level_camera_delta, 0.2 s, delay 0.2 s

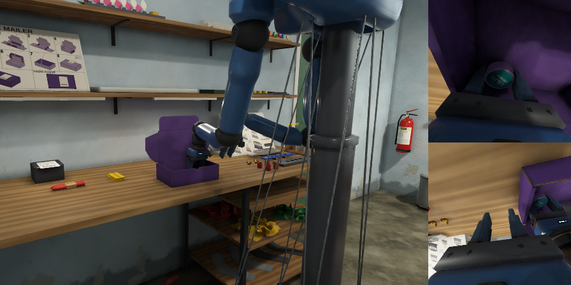R 65 316 1446, -27 88 39, -83 0 -56, 38. L -86 403 1438, -12 98 17, -82 0 -57, 56. Base. Camera 424, 0 17 98, 100 -2 0

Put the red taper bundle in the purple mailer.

R500500500 L500501500500500500515 B500500500
